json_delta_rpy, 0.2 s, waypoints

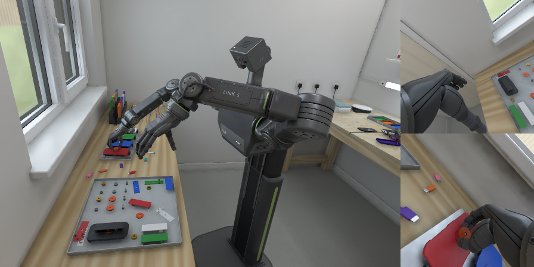R 570 -471 855, 0 0 -100, 100 -9 0, 21, tips 13 22 104, 20 54 105, 5 57 105, -9 36 47, -18 35 43. L 528 211 1198, 0 0 -100, -100 0 0, 81, tips 13 10 103, 18 -89 104, 3 -90 105, -11 -90 102, -24 -88 86. Base. Camera 692 779 1525, -42 -81 -42, -90 43 8

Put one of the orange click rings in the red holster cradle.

{"right": {"position": {"x": -0.3, "y": -0.4, "z": -4.9}, "grip": 0.09, "thumb": {"thumb_x": 1.3, "thumb_y": 11.6, "thumb_z": -2.9}, "index": {"index_x": -1.4, "index_y": -5.0, "index_z": -1.6}, "middle": {"middle_x": 0.5, "middle_y": -5.0, "middle_z": -1.1}, "ring": {"ring_x": -0.4, "ring_y": -0.6, "ring_z": 0.3}, "little": {"little_x": 0.3, "little_y": 0.0, "little_z": 0.1}}, "left": {"position": {"x": -0.1, "y": -0.3, "z": 0.1}, "rotation": {"roll": -0.1, "pitch": -0.1, "yaw": 0.0}}, "base": {"forward": -0.3, "left": -0.3, "turn_left": 0.0}}
